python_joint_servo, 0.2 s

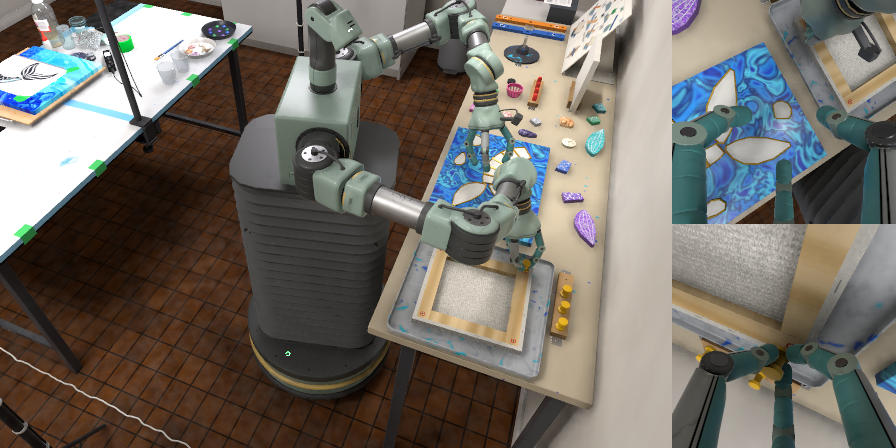R joints 93 29 -102 101 -148 113 152, 561 -198 52, 28 -32 -90, 48 86 -16, 10, tips 0 -15 146, 10 5 146, -12 6 146. L joints 106 33 -92 118 -108 76 -35, 459 17 190, 22 -41 -88, -24 -90 36, 70, tips 0 43 147, 37 -22 147, -37 -22 147. Torso joints 300. Base. Camera 213 -1077 1074, -10 68 -73, 99 14 0
right.servo_j([1.630, 0.513, -1.776, 1.761, -2.589, 1.978, 2.658])
right.gripper.move(0.010)
right.move_thumb(0.000, -0.015, 0.146)
right.move_index(0.010, 0.005, 0.146)
right.move_middle(-0.012, 0.006, 0.146)
left.servo_j([1.857, 0.573, -1.605, 2.068, -1.881, 1.321, -0.608])
left.gripper.move(0.070)
left.move_thumb(0.000, 0.043, 0.147)
left.move_index(0.037, -0.022, 0.147)
left.move_middle(-0.037, -0.022, 0.147)
torso.move(0.300)
base.move(0.000, 0.000, 0.000)

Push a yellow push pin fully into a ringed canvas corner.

right.servo_j([1.626, 0.513, -1.776, 1.760, -2.592, 1.976, 2.661])
right.gripper.move(0.000)
right.move_thumb(-0.001, -0.003, 0.140)
right.move_index(0.007, 0.003, 0.144)
right.move_middle(0.000, -0.006, 0.137)
left.move_thumb(0.000, 0.044, 0.147)
